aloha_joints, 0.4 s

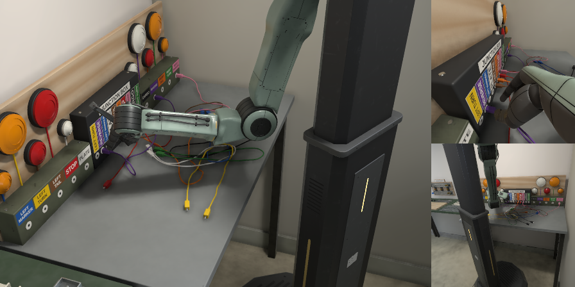R joints -60 8 95 -50 -97 129, 486 326 82, 53 23 -81, 40 -92 0, 10, tips 20 36 148, 21 77 150, 8 52 89, -13 48 80. Torso joints 761. Base. Camera -670 940 880, 63 -56 -54, -67 -74 -1
[-1.045, 0.146, 1.652, -0.872, -1.699, 2.252, 0.08, 0.020, 0.036, 0.148, 0.021, 0.077, 0.150, 0.008, 0.052, 0.089, -0.013, 0.048, 0.080, 0.761, 0.000, 0.000, 0.000]

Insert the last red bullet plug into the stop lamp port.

[-1.046, 0.033, 1.816, -0.830, -1.595, 2.071, 0.08, 0.020, 0.036, 0.148, 0.020, 0.077, 0.150, 0.008, 0.052, 0.090, -0.013, 0.048, 0.080, 0.761, 0.000, 0.000, 0.000]
